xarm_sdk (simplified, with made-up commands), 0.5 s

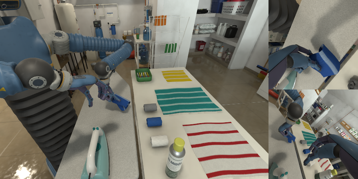R 601 100 1181, 2 24 -97, 9 97 24, 37, tips 15 16 144, 23 67 142, 6 68 142, -10 68 138. L 478 316 980, 62 29 -73, 60 43 68, 0, tips 17 -30 144, 23 -51 140, 7 -38 65, -9 -36 58. Camera 1014 -113 1514, -55 62 -55, 76 65 -3
right.set_servo_cartesian([601.1, 99.5, 1181.1, 165.9, 0.1, 174.8])
right.set_gripper_position(267)
right.move_thumb(15.2, 16.0, 144.4)
right.move_index(23.0, 67.4, 141.9)
right.move_middle(6.0, 67.8, 142.0)
right.move_ring(-10.3, 67.9, 137.6)
left.set_servo_cartesian([478.2, 315.6, 979.7, 137.3, 5.6, 120.8])
left.set_gripper_position(0)
left.move_thumb(17.2, -30.0, 144.1)
left.move_index(22.6, -51.4, 140.4)
left.move_middle(6.5, -38.0, 65.3)
left.move_ring(-8.8, -35.8, 58.0)

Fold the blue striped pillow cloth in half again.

right.set_servo_cartesian([600.5, 99.6, 1181.4, 165.9, 0.1, 174.8])
right.move_thumb(14.8, 14.6, 144.0)
right.move_index(23.0, 66.8, 141.8)
right.move_middle(6.0, 67.3, 141.9)
right.move_ring(-10.3, 67.1, 137.7)
left.set_servo_cartesian([485.9, 324.6, 984.6, 135.5, 17.5, 102.9])
left.move_thumb(16.6, -33.2, 143.4)
left.move_index(21.5, -45.2, 137.7)
left.move_middle(7.0, -37.0, 65.9)
left.move_ring(-8.8, -35.8, 57.9)
